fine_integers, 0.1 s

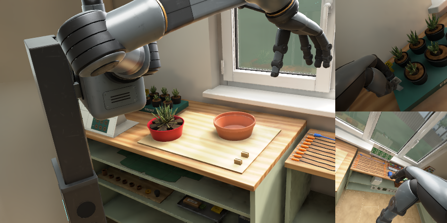R 382 -449 1290, 0 0 -100, 100 0 0, 96, tips 17 -13 122, 29 106 123, 6 107 125, -18 107 121. L 391 744 882, 7 3 -100, -91 -40 -8, 0, tips 17 -38 123, 24 -52 125, 6 -51 124, -14 -43 56. Base. Camera -189 -998 1520, 37 84 -39, 89 -44 -10
38182,-44916,129001,22154,22250,46,9600,1685,-1274,12192,2906,10600,12348,560,10703,12460,-1797,10683,12107,39116,74419,88239,-25763,16847,-713,0,1721,-3787,12302,2393,-5218,12460,560,-5107,12384,-1357,-4298,5631,0,0,0

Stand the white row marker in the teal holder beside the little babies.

38226,-44848,129022,22153,22248,34,9600,1682,-1267,12195,2905,10594,12350,560,10697,12462,-1797,10676,12109,39047,74332,87827,-25786,16872,-691,0,1721,-3687,12303,2393,-5118,12460,560,-5007,12384,-1349,-4307,5633,0,13,-1
